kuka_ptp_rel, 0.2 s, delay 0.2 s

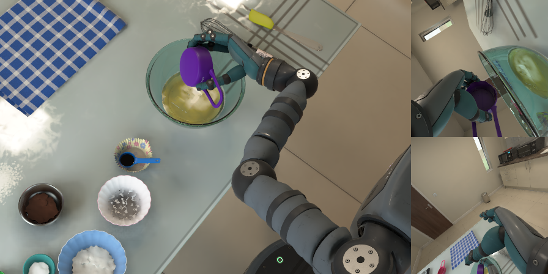R joints 86 57 -35 126 56 -98 122, 471 -191 496, 68 58 -45, 64 -77 0, 96, tips 15 -12 123, 21 106 124, 4 106 125, -13 107 122, -28 104 102. L joints 61 -9 -94 70 -15 -91 13, 544 -56 150, 64 73 -22, -74 67 7, 79, tips 15 0 125, 21 -97 125, 3 -91 125, -12 -89 122, -27 -90 109. Torso joints 710. Camera 198 563 1401, 17 -37 -91, -79 -61 9

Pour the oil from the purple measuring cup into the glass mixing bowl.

L: PTP_REL {A1 0.10, A2 0.03, A3 0.09, A4 -0.03, A5 0.06, A6 0.09, A7 -0.08}
L: GRIP(64.1)
